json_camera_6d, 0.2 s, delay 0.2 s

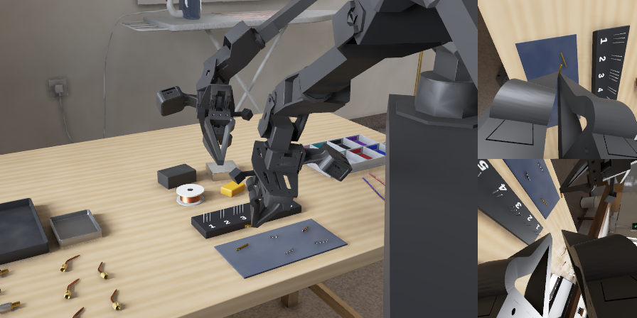R -35 -4 880, 4 84 -54, 12 -54 -83, 14. L 30 97 787, -19 85 48, -10 -51 86, 1. Camera 444, 1 -93 -37
{"right": {"position": [-0.035, -0.004, 0.880], "rotation": [0.991, 0.032, 0.127, 0.124, -0.539, -0.833], "gripper": 0.014}, "left": {"position": [0.030, 0.097, 0.787], "rotation": [-0.977, -0.116, -0.182, -0.099, -0.506, 0.857], "gripper": 0.001}}

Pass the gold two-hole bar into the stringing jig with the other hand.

{"right": {"position": [-0.016, 0.014, 0.872], "rotation": [0.989, 0.027, 0.145, 0.136, -0.538, -0.832], "gripper": 0.014}, "left": {"position": [0.036, 0.074, 0.819], "rotation": [-0.953, -0.059, -0.299, -0.175, -0.696, 0.697], "gripper": 0.000}}
